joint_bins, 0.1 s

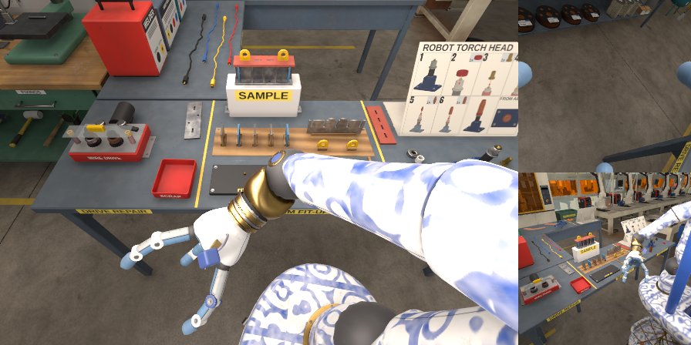R joints -44 -12 -3 143 66 72 -39, 90 317 1098, -58 65 -49, 73 68 3, 129, tips 0 -73 147, 63 36 147, -63 36 147. Torso joints 506. Base. Camera 12 163 1522, 58 10 -81, 17 -99 0

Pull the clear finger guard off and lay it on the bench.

128 128 128 128 128 128 128 204 128 130 128 125 127 128 131 127 128 128 128 128 128
